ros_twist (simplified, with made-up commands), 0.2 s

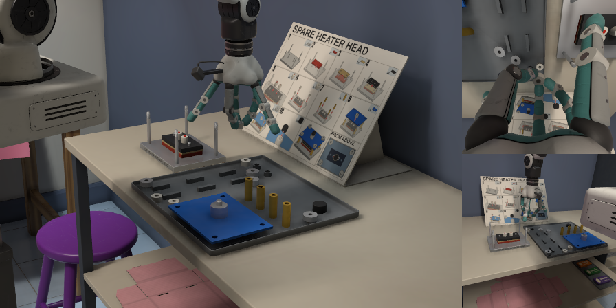R 598 51 113, 0 -1 -100, 92 40 0, 17, tips 0 -16 146, 99 -32 141, 10 13 146, -10 14 147, -100 -33 140. Base. Camera -484 -1125 645, 63 69 -36, 74 -67 1

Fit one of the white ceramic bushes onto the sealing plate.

twist: {linear: {x: 0.022, y: 0.232, z: 0.064}, angular: {x: 0.00, y: 0.00, z: -0.36}}
gripper: {position: 0.002}
thumb: {thumb_x: 0.000, thumb_y: 0.000, thumb_z: 0.000}
index: {index_x: 0.000, index_y: 0.000, index_z: 0.000}
middle: {middle_x: 0.000, middle_y: 0.000, middle_z: 0.000}
ring: {ring_x: 0.000, ring_y: 0.000, ring_z: 0.000}
little: {little_x: 0.000, little_y: 0.000, little_z: 0.000}
cmd_vel: {linear: {x: 0.000, y: 0.000}, angular: {z: 0.00}}
